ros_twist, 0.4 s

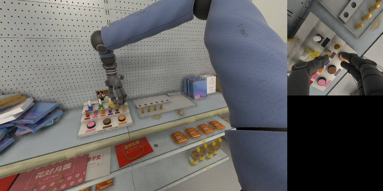R 695 -36 124, -8 -6 -100, -81 -58 10, 36, tips 0 -30 177, 15 28 178, -15 28 178. Base. Head -18 28. Camera 141 -32 452, 84 -27 -47, -31 -95 0

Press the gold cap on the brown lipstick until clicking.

twist: {linear: {x: -0.004, y: -0.081, z: 0.052}, angular: {x: 0.00, y: 0.00, z: 0.00}}
gripper: {position: 0.049}
thumb: {thumb_x: 0.000, thumb_y: 0.017, thumb_z: -0.004}
index: {index_x: 0.000, index_y: 0.000, index_z: 0.000}
middle: {middle_x: 0.000, middle_y: 0.000, middle_z: 0.000}
cmd_vel: {linear: {x: 0.000, y: 0.000}, angular: {z: 0.000}}
head: {pan: 0.00, tilt: 0.00}
